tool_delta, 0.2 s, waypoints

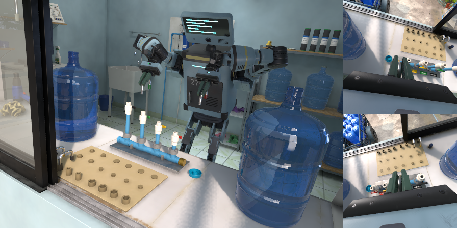R -127 221 1223, -34 74 -58, -86 0 51, 11. L 165 225 1125, -34 74 -58, -87 -1 49, 11. Base. Camera 608, 3 29 96, 100 -10 0

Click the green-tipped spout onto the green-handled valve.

R501500504500499500489 L501500504500500500489 B502500501
